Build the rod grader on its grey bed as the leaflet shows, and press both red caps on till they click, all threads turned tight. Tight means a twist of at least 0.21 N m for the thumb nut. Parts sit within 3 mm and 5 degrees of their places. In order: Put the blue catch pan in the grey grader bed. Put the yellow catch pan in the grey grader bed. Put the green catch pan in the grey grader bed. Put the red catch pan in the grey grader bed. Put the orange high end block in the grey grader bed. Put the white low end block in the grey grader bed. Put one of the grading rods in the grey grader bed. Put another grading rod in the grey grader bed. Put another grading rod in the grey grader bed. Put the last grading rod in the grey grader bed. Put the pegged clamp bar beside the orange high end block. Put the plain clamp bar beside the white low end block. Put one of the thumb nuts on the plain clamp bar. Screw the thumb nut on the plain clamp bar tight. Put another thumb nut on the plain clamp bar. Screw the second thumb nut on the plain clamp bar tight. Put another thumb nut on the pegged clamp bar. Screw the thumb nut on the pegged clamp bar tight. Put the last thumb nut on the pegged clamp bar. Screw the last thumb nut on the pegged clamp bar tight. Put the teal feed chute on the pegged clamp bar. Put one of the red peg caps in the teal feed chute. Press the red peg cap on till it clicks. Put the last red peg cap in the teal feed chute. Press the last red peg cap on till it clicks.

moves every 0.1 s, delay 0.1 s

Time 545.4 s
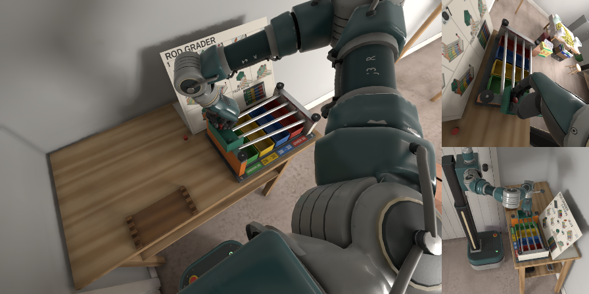C559 R498625350482598497596518521007t515535624i524555625m506559625r490543556l478542551e556542341 E468559

hold
hold
R499496498
R499492498
R499491498t501506499i499496499m500495498e500495499
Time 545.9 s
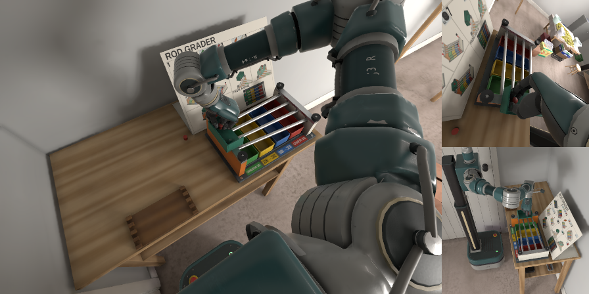C559 R498625350482598497596518521007t515535624i524555625m506559625r490543556l478542551e557541341 E468559

R500492499t501505499i499497499e500495499
R500495499m500496498
Rt501506498
R500499499
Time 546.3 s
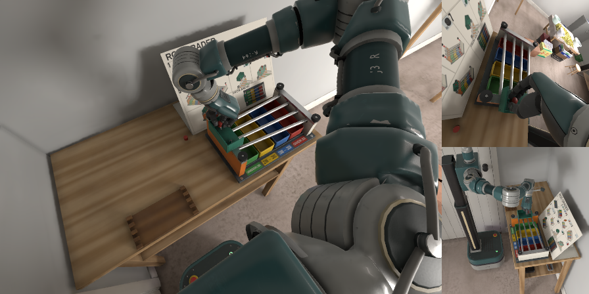C559 R498622350482598497596518521007t515534624i524555625m506559625r490543556l478542551e557540340 E468559

R500499499
hold
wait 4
R501499499
hold
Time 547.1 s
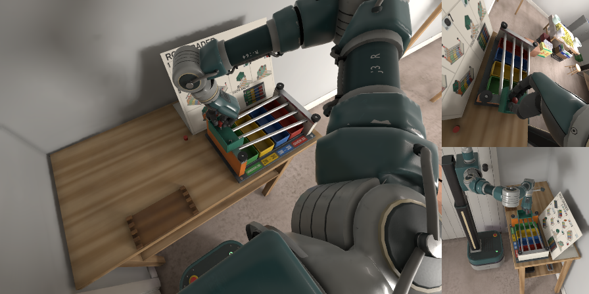C559 R498622350482598497596518521007t515534624i524555625m506559624r490543556l478542551e557540340 E468559

hold
hold
R499504499
R499509499
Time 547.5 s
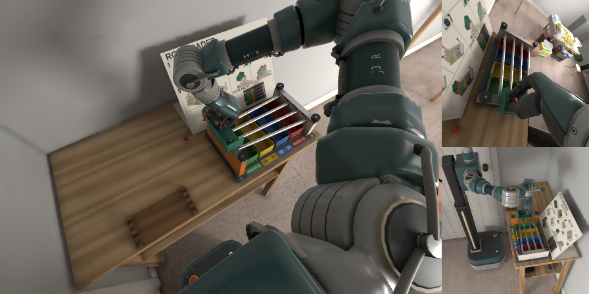C559 R498622350482598497596518521007t515534624i524555625m506559624r490543556l478542551e557540340 E468559

R500510499
R500509499
hold
R499501498
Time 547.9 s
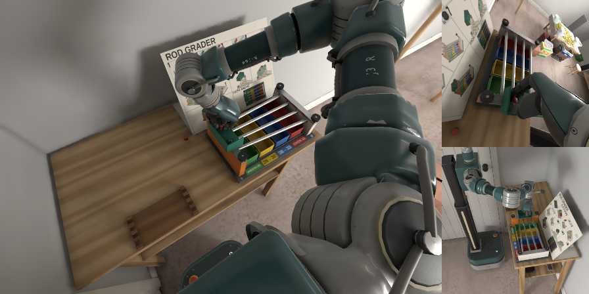C559 R499626350482598497596518521007t515534624i524555625m506559624r490543556l478542551e557542341 E468559

hold
hold
hold
Rt500503499i500498499m500498499
Rt500499500i500499500m500499500
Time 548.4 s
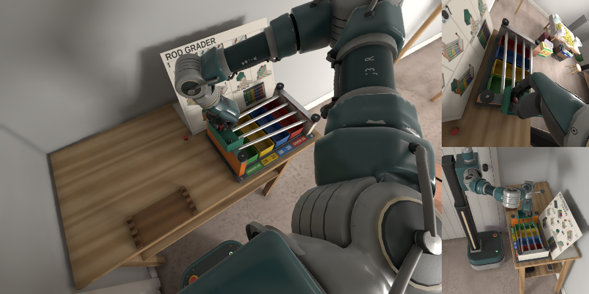C559 R498626350482598497596518521008t515534624i524555625m506559624r490543556l478542551e556542341 E468559

Ri500501500m500501500
Rt500498500i500502500m500502500
Rt500498500i500503500m500503500
Rt500498500i500503500
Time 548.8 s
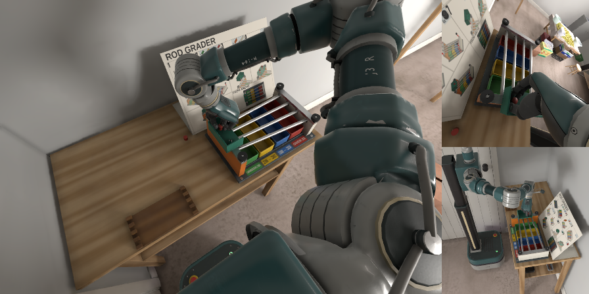C559 R498626350482598497596518521011t515532624i524556625m506561624r490543556l478542551e556542341 E468559

Rt500498500i500503500m500502500
Rt500498500i500503500m500500499
R501500499t500498500m500499500
R502500499
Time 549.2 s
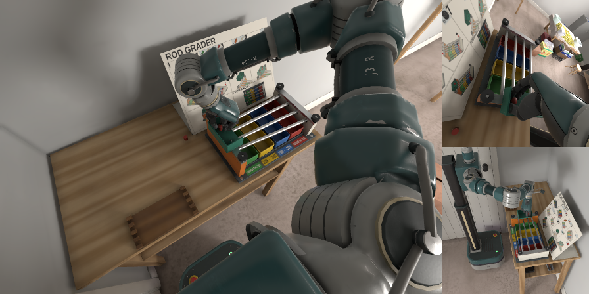C559 R499626350482598497596518521014t515531624i524558625m506562624r490543556l478542551e557542341 E468559

R502500499t500498500i500502501
Ri500502501
hold
hold
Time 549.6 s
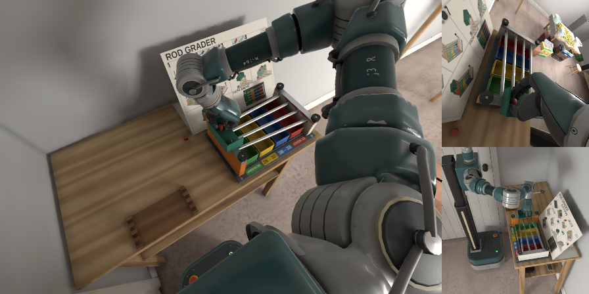C559 R499626350482598497596518521015t515530624i524559625m506561625r490543556l478542551e557542341 E468559

R500495499
R500490499
R502489498500500498500t500501500r500500501
R504491498501500496500t500502500i500502500m500501500r500498504l500498504
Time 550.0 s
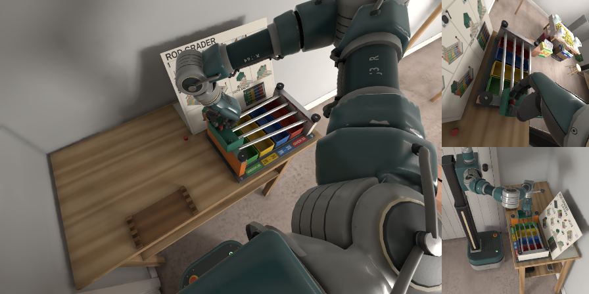C559 R499624350482598497596518521017t515529624i524560626m506561625r490543556l478542551e558541340 E468559

R507495498502500494500r500499503l500499504
R508499498502500493500i500502500r500497504l501497504
R507503499502500494500m500501501r500499505l501499504
R503505499l501499504
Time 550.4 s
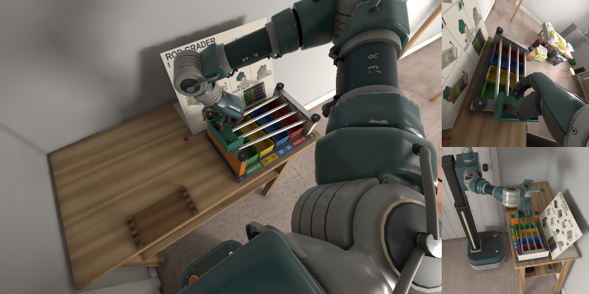C559 R503622350491600499597509521016t515531624i524562626m506562625r490540561l479539556e557540341 E468559

R501506499r500501503l500500503
R501509498r500500502
R501511498t500499501
R501512498r500500501
